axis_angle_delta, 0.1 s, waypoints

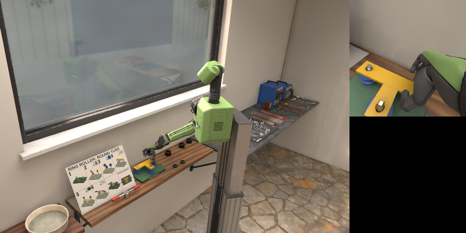R 360 -409 94, 22 15 -96, 58 -81 1, 30, tips 16 16 107, 16 78 107, 7 43 74, -10 40 69. Base. Camera 640 1388 1243, -23 -89 -40, -97 23 5

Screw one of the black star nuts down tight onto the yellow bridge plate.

position: 0.0 0.1 1.1; rotation: -0.82 -0.32 -0.48 0.1; gripper: 3.1; thumb: 0.0 0.0 0.1; index: 0.0 0.0 0.0; middle: 0.0 0.0 0.1; ring: 0.0 0.0 -0.3
base: 0.0 0.0 0.0
